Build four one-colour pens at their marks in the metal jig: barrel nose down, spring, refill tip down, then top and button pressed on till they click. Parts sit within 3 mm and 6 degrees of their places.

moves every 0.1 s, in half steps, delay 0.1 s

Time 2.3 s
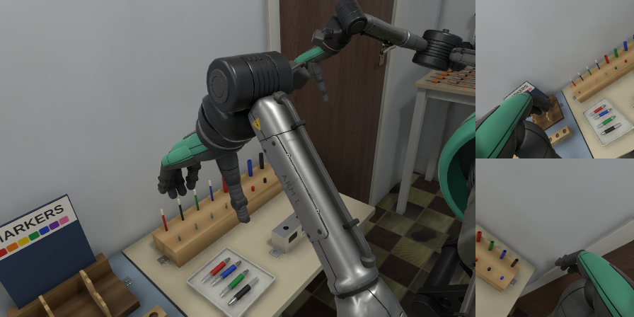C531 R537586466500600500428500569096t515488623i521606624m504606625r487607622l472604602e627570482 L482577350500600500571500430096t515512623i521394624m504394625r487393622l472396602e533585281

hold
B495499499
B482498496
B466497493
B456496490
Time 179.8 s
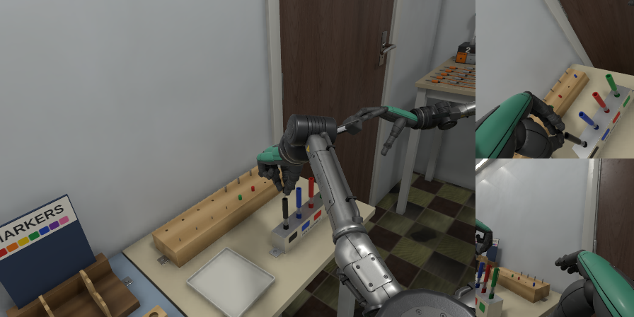C531 R581620463421552467438430537096t515488623i521606624m504606625r487607622l472604602e713589457 L515612402497600506536507407002t515463624i524447626m506445624r490460565l478461559e533585294

L498506499504502495500
L498506499504500495500
L498506499504500495500
L500506500
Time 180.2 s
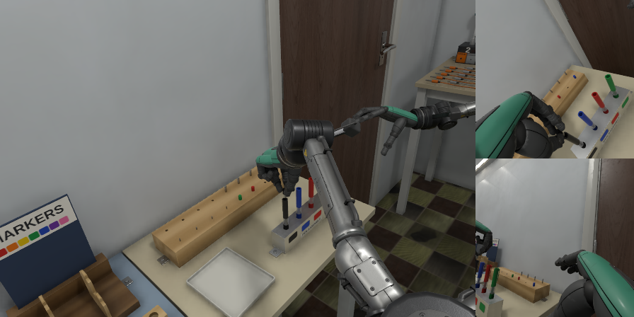C531 R581620463421552467438430537096t515488623i521606624m504606625r487607622l472604602e713589457 L515613402499600508536508407002t515463624i524447626m506445624r490460565l478461559e534585293

L500508500501500498500
L500510500
L500512500
L500508500
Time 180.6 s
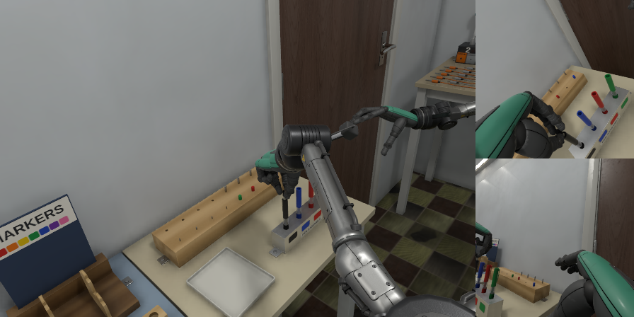C531 R581620463421552467438430537096t515488623i521606624m504606625r487607622l472604602e713589457 L514615402501600509536508407002t515463624i524447626m506445624r490460565l478461559e534585293

hold
hold
L502500501m500500501
Lt501500500i500499500m500498501
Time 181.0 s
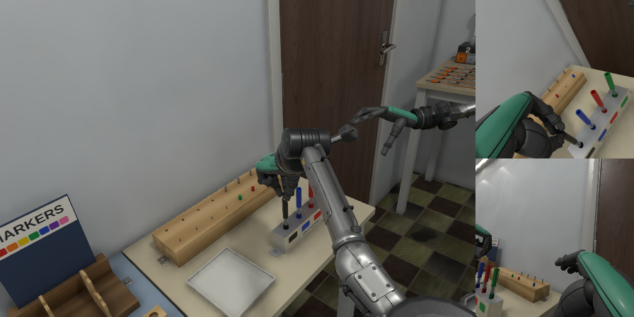C531 R581620463421552467438430537096t515488623i521606624m504606625r487607622l472604602e713589457 L514616402501600509536508407002t515463624i524447626m506445624r490460565l478461559e534586293

Lt501503500i500494500m500495500r500500501
Lt500506500i500491500m500492500l500500501
Li500491500
Lr500500501
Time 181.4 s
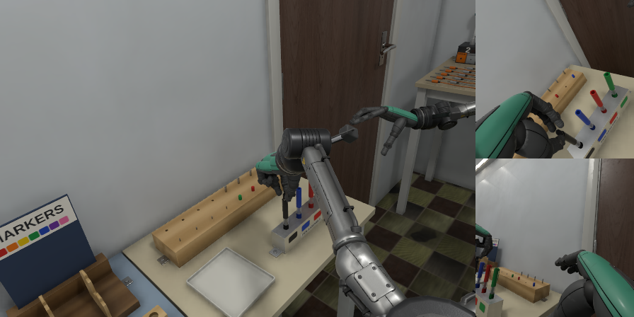C531 R581620463421552467438430537096t515488623i521606624m504606625r487607622l472604602e713589457 L515616402501600509536508407012t515467624i524440626m506439625r490460565l478461559e534586293

L500498500
L500494500
L501476498
L500460500
